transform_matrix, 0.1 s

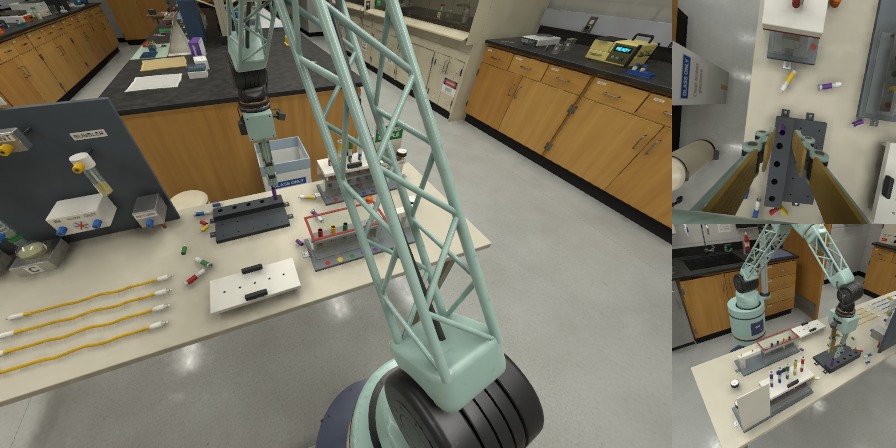R 840 -9 148, -2 -1 -100, -98 17 2, 34. Base. Camera 51 170 682, 61 -35 -71, -50 -87 0
matrix: -0.172 -0.985 -0.023 0.840 -0.985 0.172 -0.007 -0.009 0.011 0.021 -1.000 0.148; gripper: 0.034
base: 0.000 0.000 0.000

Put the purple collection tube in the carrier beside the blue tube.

matrix: -0.172 -0.985 0.002 0.842 -0.985 0.172 0.001 -0.008 -0.001 -0.002 -1.000 0.128
